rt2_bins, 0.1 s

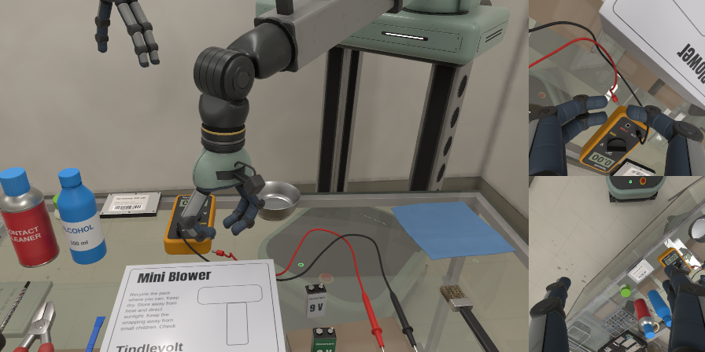R 652 -178 257, 0 0 -100, 0 100 0, 126, tips 0 -75 146, 12 74 147, -12 74 147. L 742 151 46, 8 -1 -100, 97 -22 8, 22, tips 0 20 129, 12 -19 131, -12 -19 131. Camera 1095 526 444, -67 -55 -50, -64 77 0

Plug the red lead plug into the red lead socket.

0 128 128 128 128 128 128 0 128 128 128 128 128 128 128 128 128 128 128 124 128 128 128 210 128 128 128 128 128 128 128 128 128
